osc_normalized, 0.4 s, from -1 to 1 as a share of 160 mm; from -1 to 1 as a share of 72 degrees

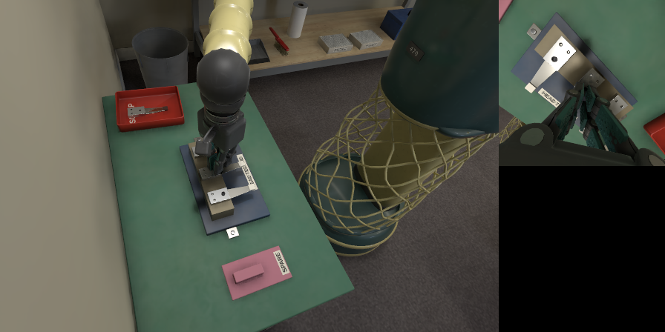R 783 155 73, 0 0 -100, 52 -85 0, 7. Camera 891 522 605, -26 -52 -81, -95 30 11

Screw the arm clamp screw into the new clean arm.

[-0.011, 0.077, 0.000, 0.004, 0.002, -0.614, 0.89]
